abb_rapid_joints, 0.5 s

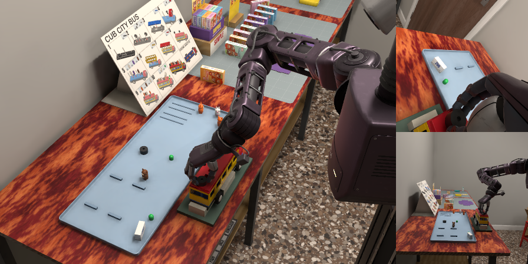R joints 70 55 -102 135 23 -73 85, 399 -126 122, 0 0 -100, 99 15 0, 19, tips 12 22 104, 20 53 105, 5 54 105, -9 36 47, -18 35 43. Torso joints 708. Base. Camera 332 675 987, 7 -75 -66, -100 -10 0
MoveAbsJ [69.5,55.3,-102.1,135.3,23.0,-72.7,85.3], vmax, fine, tool0;
g_MoveTo 18.8;
Set_thumb [12.3,22.4,104.3];
Set_index [20.0,53.3,105.1];
Set_middle [5.3,54.4,105.4];
Set_ring [-8.9,35.7,46.8];
Set_little [-18.3,34.9,43.0];
Set_torso [708.4];
Set_base [0.0,0.0,0.0];

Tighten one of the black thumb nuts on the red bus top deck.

MoveAbsJ [67.8,52.9,-100.7,135.7,22.3,-80.0,92.1], vmax, fine, tool0;
g_MoveTo 21.7;
Set_thumb [12.1,19.9,104.3];
Set_index [19.8,55.2,105.1];
Set_middle [5.4,56.2,105.4];
Set_ring [-9.1,36.0,46.5];
Set_little [-17.8,34.0,43.6];
Set_base [-0.1,0.0,0.0];
